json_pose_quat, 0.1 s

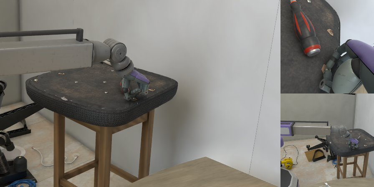R 556 728 196, 3 -2 -100, 51 86 0, 0, tips 17 38 102, 20 57 103, 7 34 80, -8 30 72, -17 31 65. Camera 964 -713 783, -24 91 -35, 96 28 7
{"arm": {"position": [0.556, 0.728, 0.196], "rotation": [0.017, 0.266, 0.964, -0.005], "gripper": 0.000, "thumb": [0.017, 0.038, 0.102], "index": [0.020, 0.057, 0.103], "middle": [0.007, 0.034, 0.080], "ring": [-0.008, 0.030, 0.072], "little": [-0.017, 0.031, 0.065]}}

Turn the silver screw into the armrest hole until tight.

{"arm": {"position": [0.554, 0.727, 0.193], "rotation": [-0.028, 0.518, 0.855, 0.017], "thumb": [0.018, 0.039, 0.102], "index": [0.020, 0.054, 0.102], "little": [-0.017, 0.032, 0.065]}}
